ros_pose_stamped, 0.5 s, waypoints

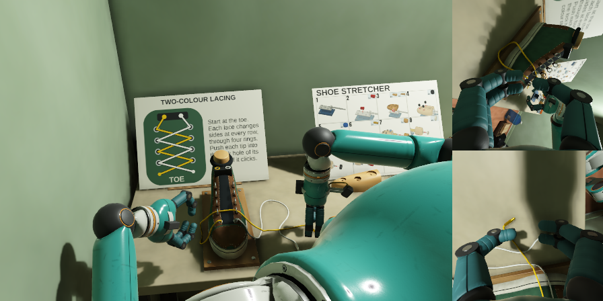R 419 -203 35, 1 -1 -100, -76 65 -1, 32, tips 0 -25 129, 12 23 131, -12 24 131. L 524 71 109, 37 -78 -50, 28 -42 86, 13, tips 0 16 129, 12 -15 130, -12 -14 131. Base. Camera -125 320 613, 79 -42 -44, -49 -87 -5
right_pose: {position: {x: 0.4194, y: -0.2026, z: 0.0351}, orientation: {x: -0.415, y: 0.910, z: -0.006, w: 0.002}}
right_gripper: {position: 0.0317}
right_thumb: {thumb_x: 0.0000, thumb_y: -0.0252, thumb_z: 0.1292}
right_index: {index_x: 0.0115, index_y: 0.0234, index_z: 0.1309}
right_middle: {middle_x: -0.0115, middle_y: 0.0238, middle_z: 0.1307}
left_pose: {position: {x: 0.5235, y: 0.0715, z: 0.1086}, orientation: {x: 0.838, y: 0.223, z: 0.094, w: 0.489}}
left_gripper: {position: 0.0127}
left_thumb: {thumb_x: 0.0000, thumb_y: 0.0155, thumb_z: 0.1293}
left_index: {index_x: 0.0115, index_y: -0.0146, index_z: 0.1305}
left_middle: {middle_x: -0.0115, middle_y: -0.0140, middle_z: 0.1307}
base: {forward: 0.0000, left: 0.0000, turn_left: 0.000}

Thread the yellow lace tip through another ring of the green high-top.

right_pose: {position: {x: 0.4200, y: -0.1973, z: 0.0322}, orientation: {x: -0.354, y: 0.935, z: -0.005, w: 0.005}}
right_gripper: {position: 0.0318}
right_thumb: {thumb_x: 0.0000, thumb_y: -0.0245, thumb_z: 0.1293}
right_index: {index_x: 0.0115, index_y: 0.0235, index_z: 0.1308}
right_middle: {middle_x: -0.0115, middle_y: 0.0239, middle_z: 0.1306}
left_pose: {position: {x: 0.5234, y: 0.0716, z: 0.1079}, orientation: {x: 0.838, y: 0.223, z: 0.093, w: 0.489}}
left_gripper: {position: 0.0130}
left_thumb: {thumb_x: 0.0000, thumb_y: 0.0163, thumb_z: 0.1301}
left_index: {index_x: 0.0115, index_y: -0.0149, index_z: 0.1306}
left_middle: {middle_x: -0.0115, middle_y: -0.0139, middle_z: 0.1307}
base: {forward: -0.0001, left: 0.0003, turn_left: 0.000}
